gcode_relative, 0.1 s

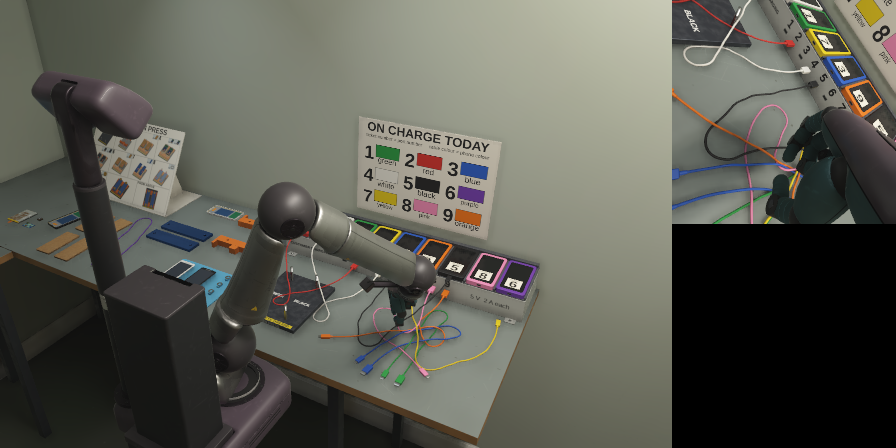R 414 -220 912, 1 -1 -100, 82 57 0, 6, tips 18 32 107, 18 62 108, 6 43 74, -10 41 66, -22 39 59. Base. Camera -618 -636 1802, 76 43 -49, 49 -87 0

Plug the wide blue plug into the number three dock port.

G91 G1 X-11.3 Y2.9 Z-0.3 A-0.2 B0.0 C6.6 S5.5
